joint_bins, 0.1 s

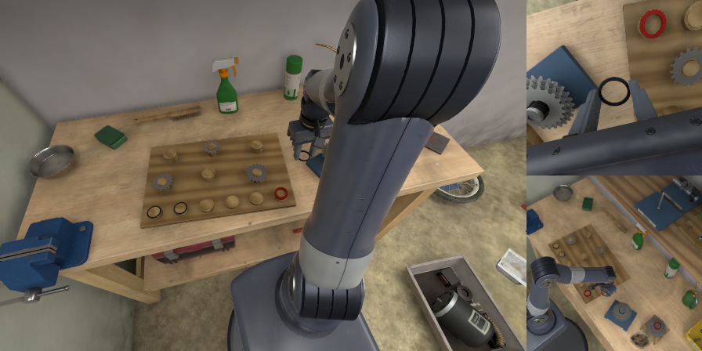R joints 20 21 102 2 57 -21, 407 -122 128, 1 3 -100, 1 100 3, 39. Torso joints 534. Camera 9 131 668, 55 -17 -82, -30 -95 0

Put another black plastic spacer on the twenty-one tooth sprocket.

138 132 119 127 133 125 77 128
